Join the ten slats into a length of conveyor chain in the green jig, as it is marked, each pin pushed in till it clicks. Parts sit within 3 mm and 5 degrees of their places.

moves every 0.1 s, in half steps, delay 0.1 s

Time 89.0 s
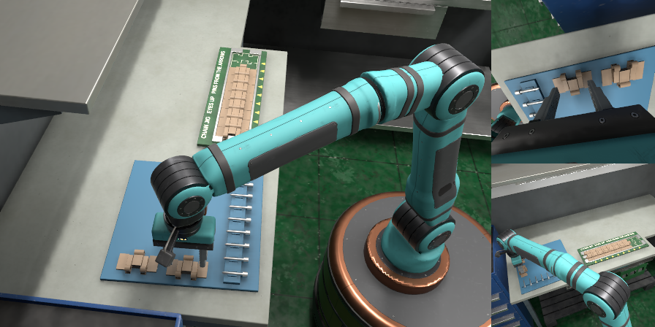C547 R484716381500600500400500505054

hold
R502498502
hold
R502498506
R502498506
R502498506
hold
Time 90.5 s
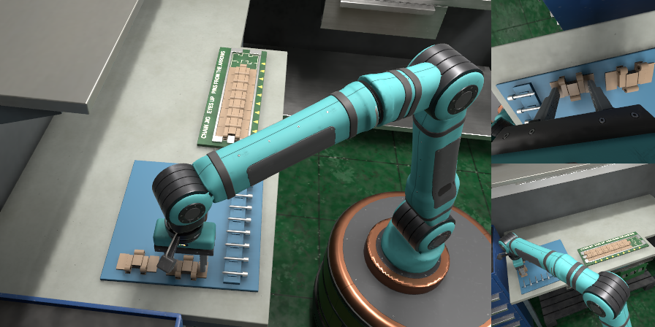C547 R484722382500600500400500505054

hold
R502498502500500500460
R500498502500500500460
R500498502500500500460
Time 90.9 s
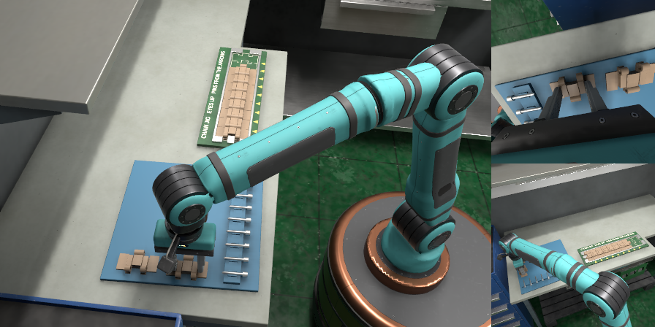C547 R484722382500600500400500505041

R500498502500500500490
R502498502500500500490
R502498502500500500490
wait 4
R502480502
R502462506
R505446522
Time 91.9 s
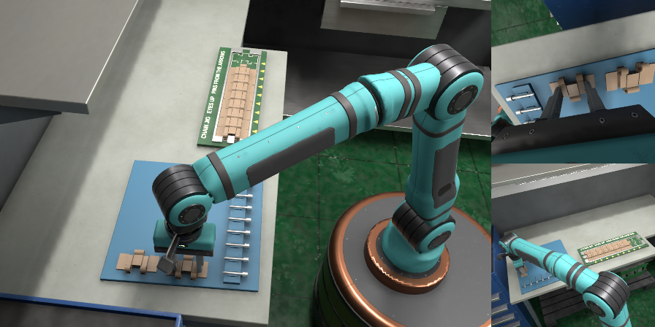C547 R484722382500600500400500505040

R508444546
R514454583500500498500
R518468617
R521482641500502496500
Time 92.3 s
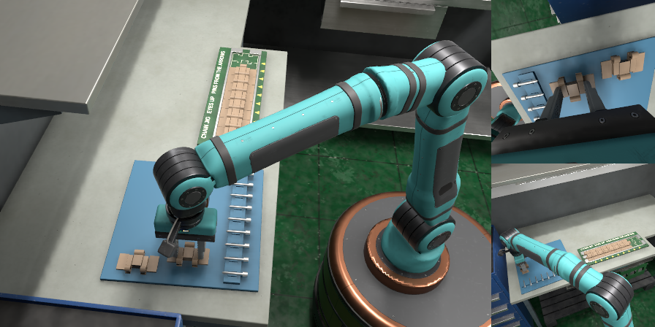C547 R485714387500600500400500505040

R524492653500502496500
R526496655500502496500
R527498657500500496500
R527498657502500496500
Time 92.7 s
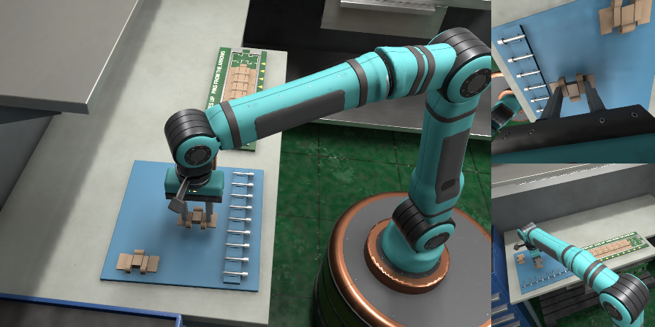C547 R488712409502600499400502506040

R525496657502500496500
R525496657502500496500
R525496657502502496500
R525498657502502496500
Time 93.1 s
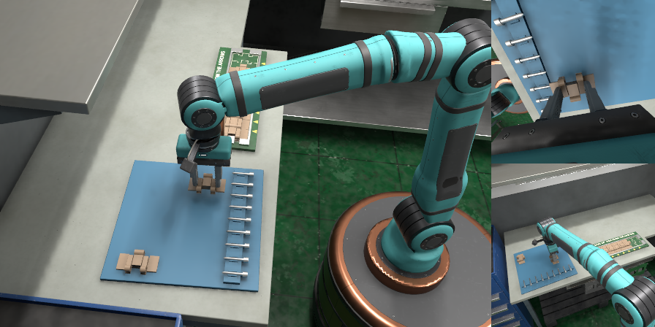C547 R492712433504600499400504506040

R526498657502502496500
R524498657502500494500
R525496657
R525496655502500496500
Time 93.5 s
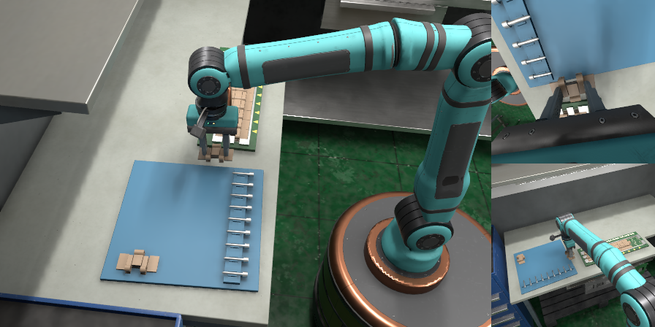C547 R496712458507600499400507507040

R524496655502502496500
R524498655502502496500
R525498657502502496500
R526498657502500496500
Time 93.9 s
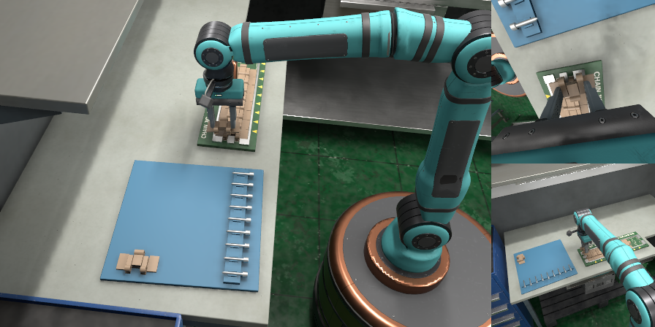C547 R499712482509600499401509507040

R526498656502500496500
R524498655502500494500
R524498655
R524496657502502496500
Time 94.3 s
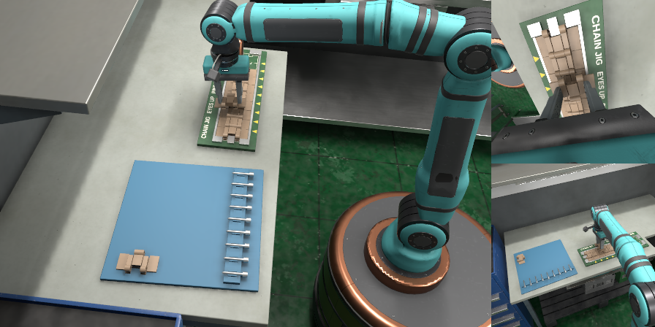C547 R503712506511599499401512508040

R526496656502502496500
R524496657502502496500
R525498654501500494500
R523500651501500494500
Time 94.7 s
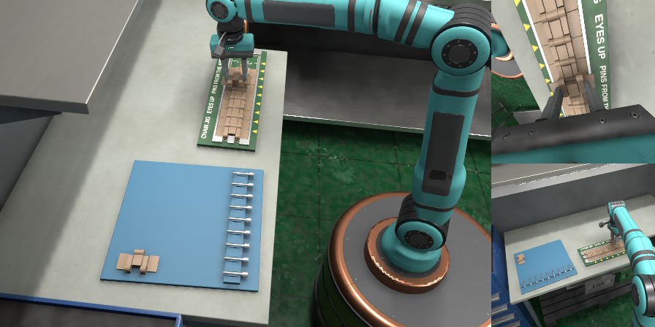C547 R507712530514599498401514509040

R523504645
R518512617502502496500
R515516585
R508514547
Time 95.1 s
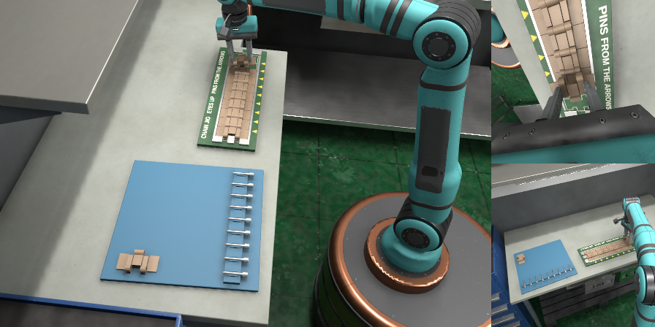C547 R510713553516599498402516509040

hold
R503502508
hold
hold
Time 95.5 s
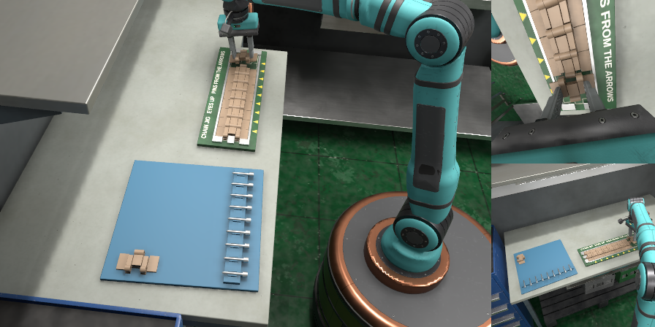C547 R511715559517599499402517509040

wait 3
R502496496
hold
R501496494
hold
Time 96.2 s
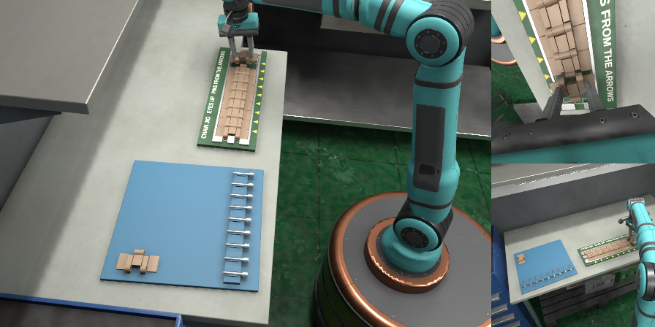C547 R511715559517599499402517509040

hold
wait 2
R502500500
R502504498498498500500
R504508498
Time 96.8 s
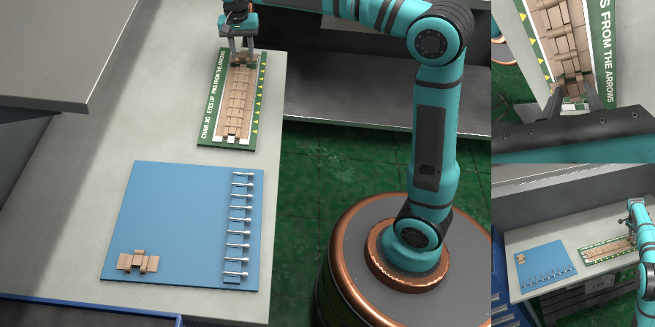C547 R511715558517599499402517509040

R506508497
R506506499500500502500
R506504499500500504500
R504506498501500510500
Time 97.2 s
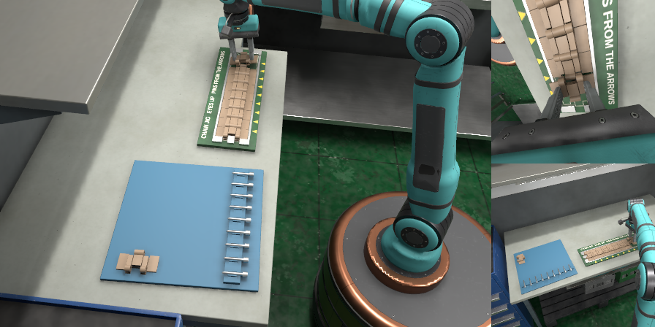C547 R511717558517599498402517508040

R504508498501500516500
R504510498504500520500
R504510498504502522500
R502510498504500518500
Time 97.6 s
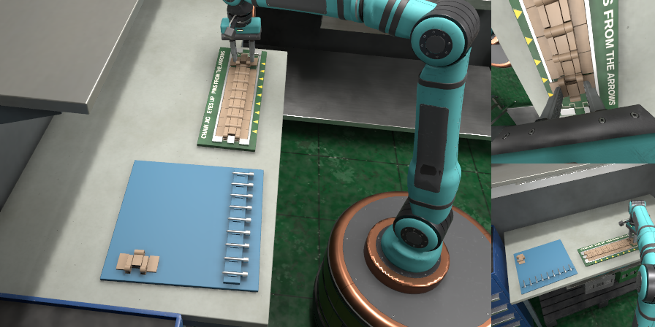C547 R511718558511599499401511509040

R500508498501500514500
R500508498501500510500
R502506498501500508500
R502504498501500506500
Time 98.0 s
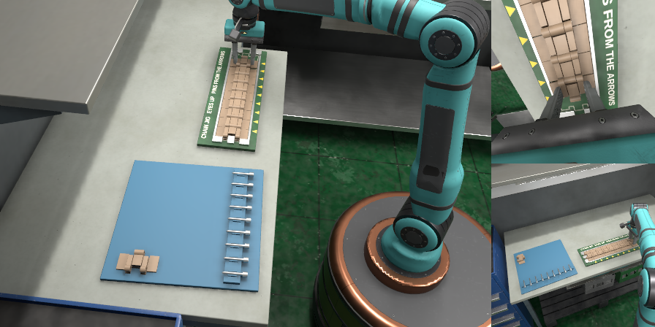C547 R511720558502600500400502509040

hold
hold
R502498498
hold
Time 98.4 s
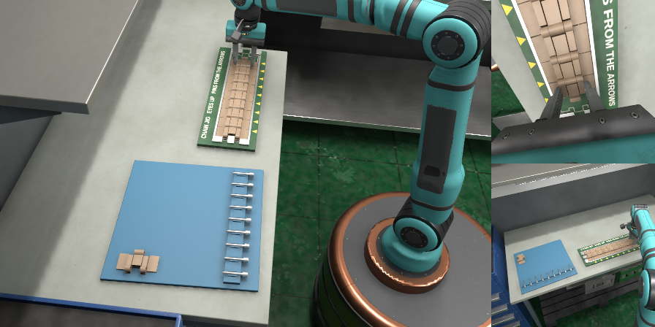C547 R512721558500600500400500509040

hold
R502498498500500500514
hold
hold
hold
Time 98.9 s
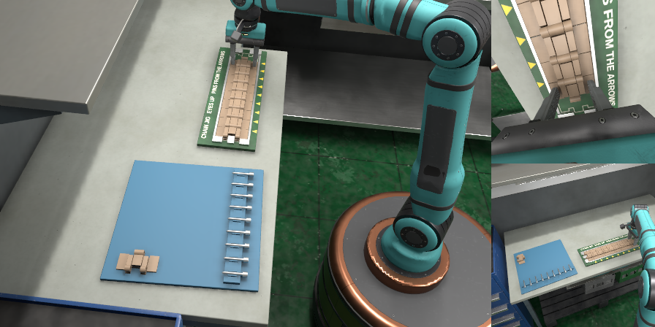C547 R511721558500600500400500509054

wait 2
R502480498
R499464492
R493454468
R484456439
R473468404
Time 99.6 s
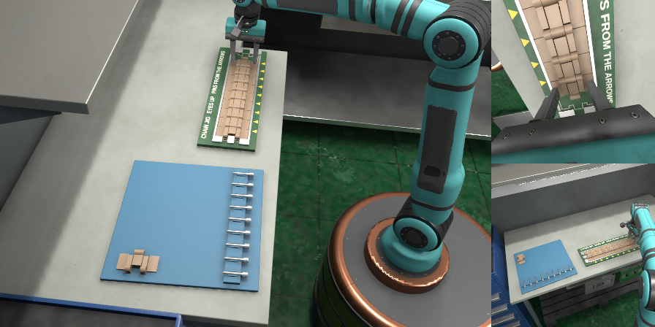C547 R511717557500600500400500509054

R465480377
R459488359
R458492351500498502500
R456496349
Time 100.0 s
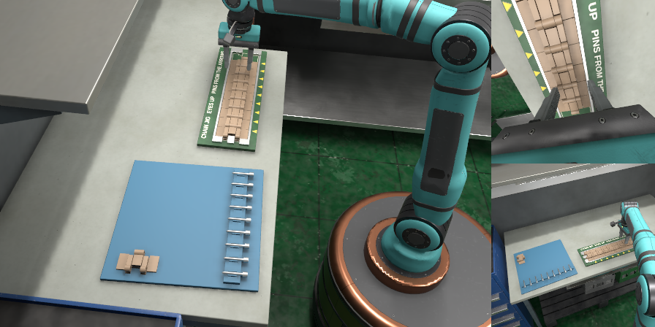C547 R506714541500600500400500509054

R456498347
R457498347498498500500
R457498347
R458496347
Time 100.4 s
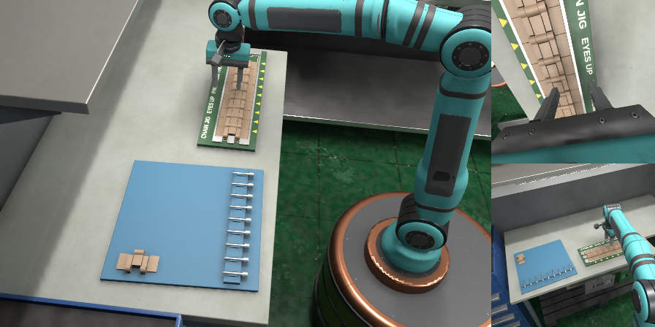C547 R499713518500600501400500508054

R456498347
R456496347
R456498347
R456498347498498500500
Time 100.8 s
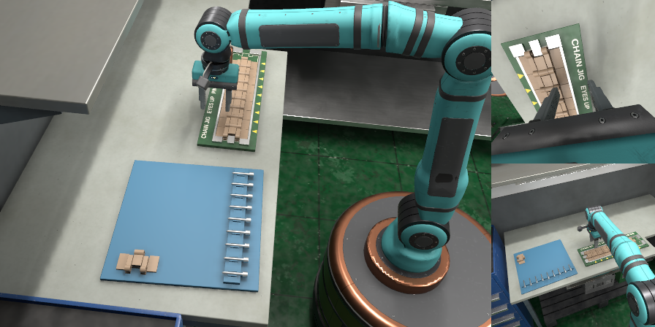C547 R492713494500600500400500508054

R456498347
R455498347
R455498349
R456498349
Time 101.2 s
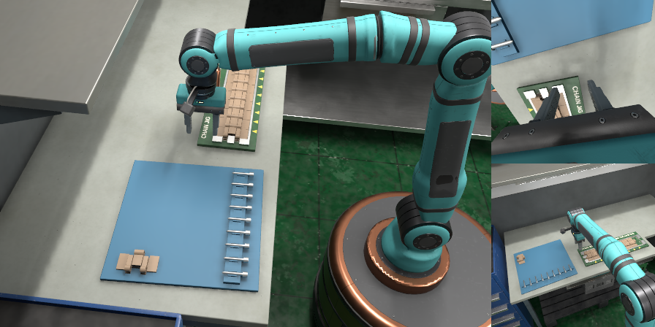C547 R485713471500600500400500507054

R456498349
R455498347498498502500
R455498347
R456498349
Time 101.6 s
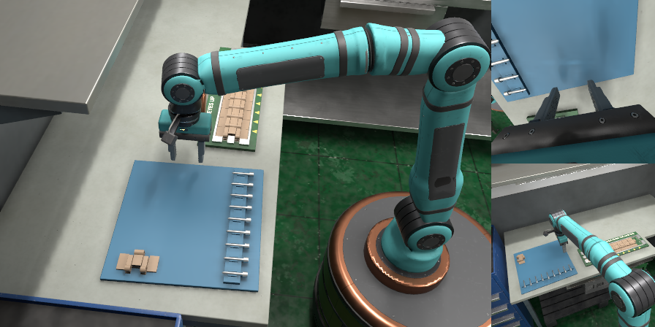C547 R478713447500600500400500507054

R456498348500498500500
R457500348
R457498348
R456498350
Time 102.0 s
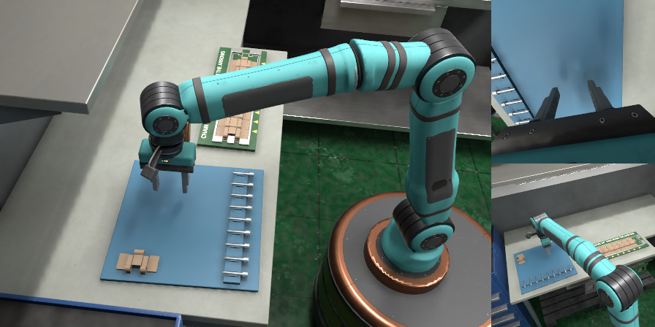C547 R471713424500600501400500506054

R456498350
R456500354498498500500
R460504360
R468512388
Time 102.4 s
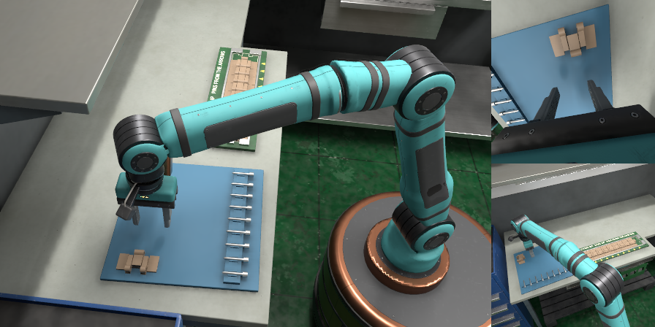C547 R463713400500600501400500505054

R478516419
R488514455
hold
hold
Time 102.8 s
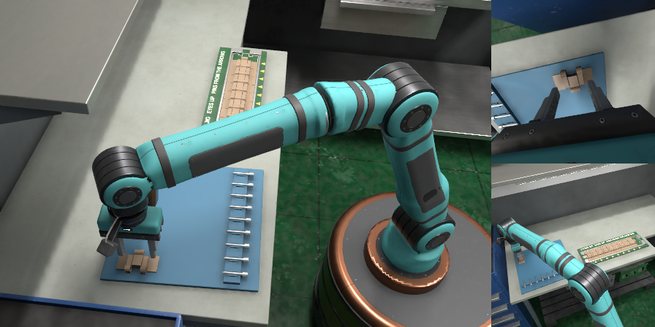C547 R459716385500600501400500505054

hold
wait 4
R502496504
hold
hold
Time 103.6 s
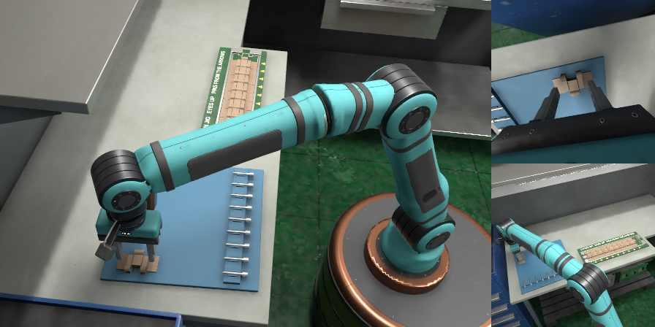C547 R459716384500600500400500505054

R502508504
R502520504
R500528504
R500528504
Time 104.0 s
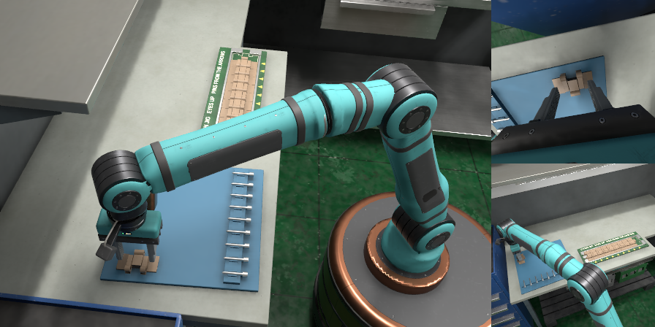C547 R459718384500600500400500505054

R502520504
hold
hold
R502498502
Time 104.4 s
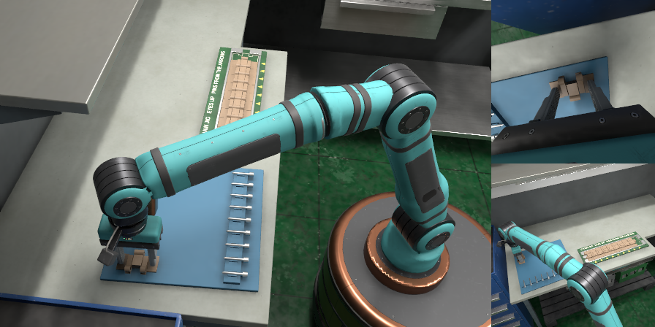C547 R459722384500600500400500505054

R502498502500502500460
R502498502500502500460
R502496502500500500460
hold
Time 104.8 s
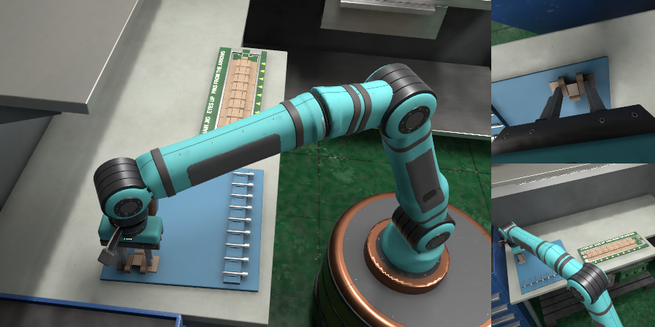C547 R459722384500600500400500505040

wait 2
R500480502
R502462506
R507446522
R514444545
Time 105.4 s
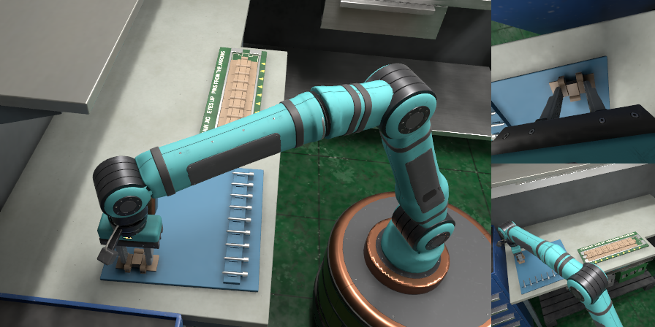C547 R458720385500600500400500505040

R524454581
R533470615498502498500
R540484636500502496500
R545492648500502496500
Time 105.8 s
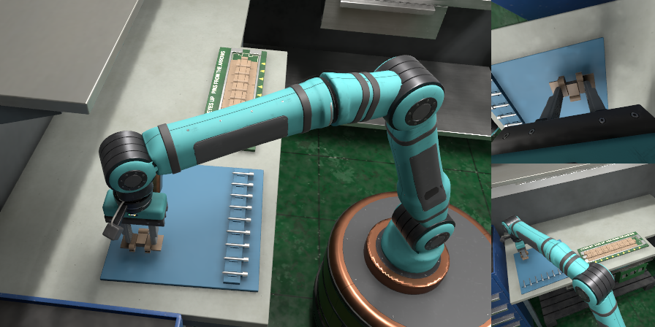C547 R461713394500600500400500505040

R546496650500502496500
R546496652500502496500
R547496654502500496500
R545496654502500496500
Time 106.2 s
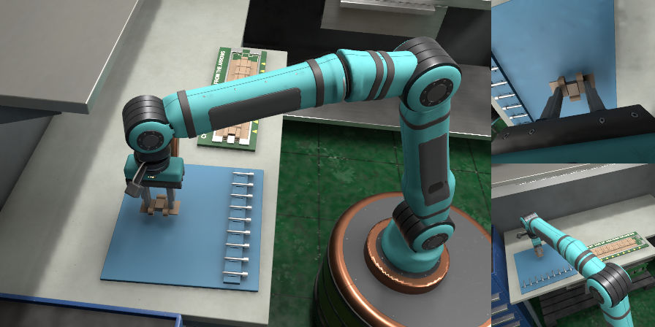C547 R468712417502600499400502506040

R545498654502500496500
R545496652502502496500
R545498652502502494500
R547496651
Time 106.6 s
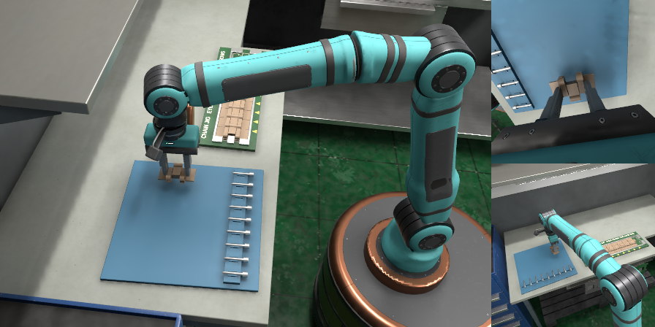C547 R475712441504600499400504506040

R546496651500500496500
R546498651500500496500
R546496651
R546498651502502496500
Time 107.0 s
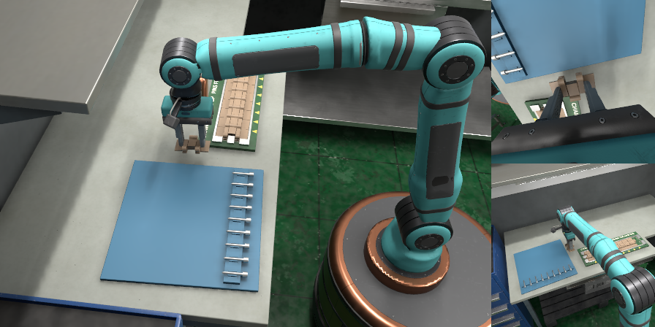C547 R482712464507600499400507507040

R544498651502502496500
R545496651502502496500
R545498649502500494500
R545498649
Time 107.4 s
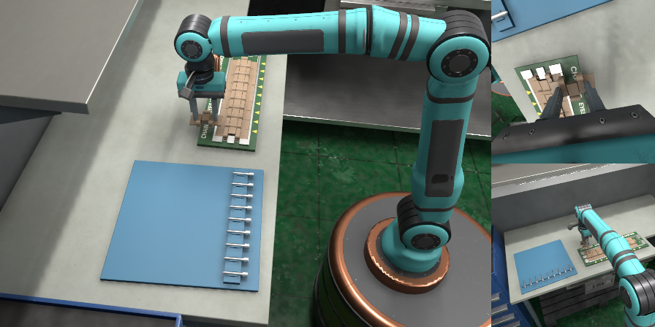C547 R488712488509600498401509507040

R545498649502500496500
R545496651502502496500
R545496651502502496500
R546498651
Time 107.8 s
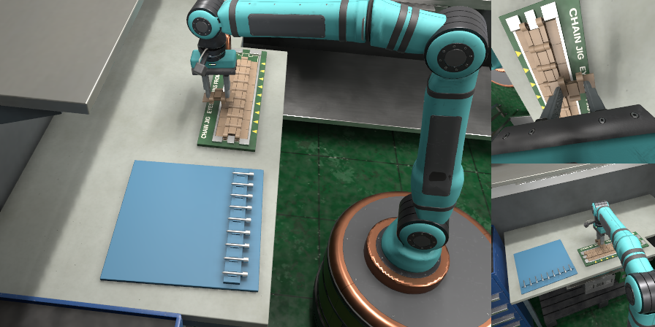C547 R495712511511599498401511508040

R544498651502500496500
R545496651502500496500
R545496649501500494500
R544496649
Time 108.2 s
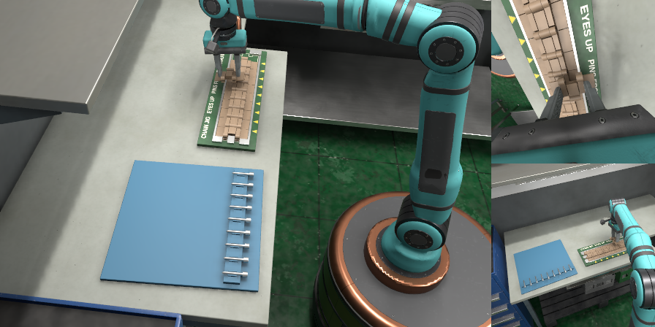C547 R502712535513599498401513508040

R544500647501502494500
R542504639
R536512613
R526516582
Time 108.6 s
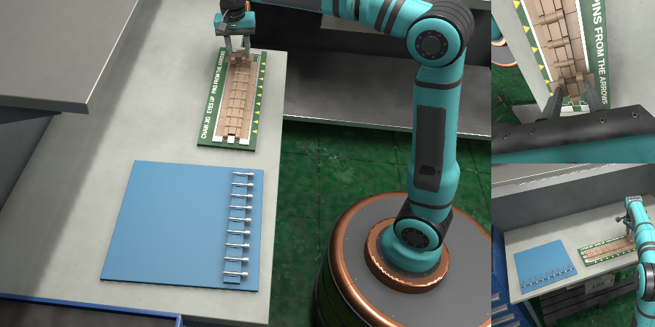C547 R509712558516599498402516509040

R514512547
hold
R503502508
hold
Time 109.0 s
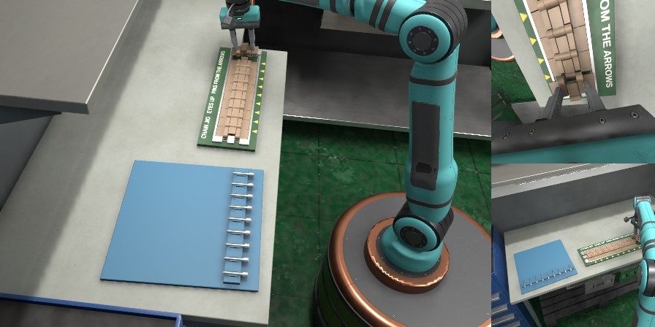C547 R512715568516599498402517509040

R502498500
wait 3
R502498496
R501498494
hold
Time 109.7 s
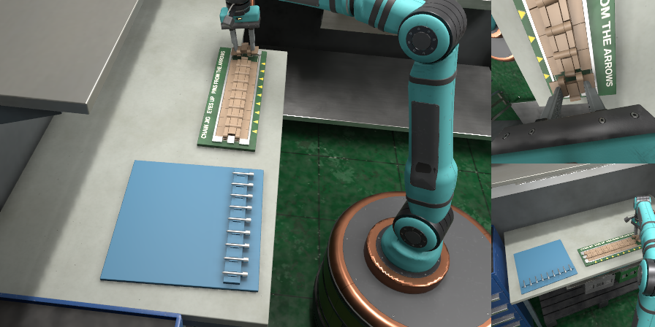C547 R512715569517599499402517509040

R502496496
hold
hold
R502500498500500498500
R504504498500498498500
